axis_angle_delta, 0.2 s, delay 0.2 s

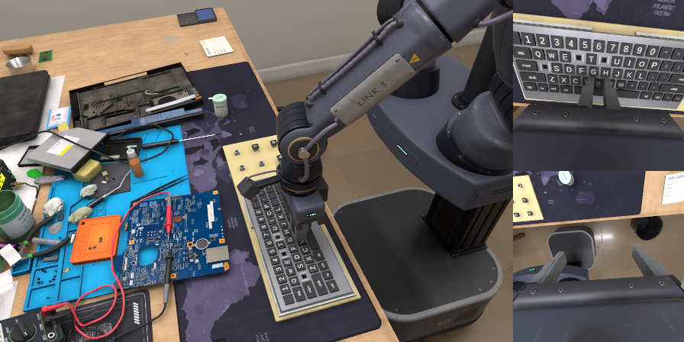R 392 -317 305, 0 0 -100, 0 -100 0, 110. L 481 215 33, 0 0 -100, 0 -100 0, 14. Base. Camera 634 619 596, -15 -71 -69, -97 26 -6

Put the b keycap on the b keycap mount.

right position: 0.0 0.0 0.0
left position: 0.0 0.0 0.2; rotation: 0.77 0.59 -0.23 0.1; gripper: 2.9
base: 0.0 0.0 0.0
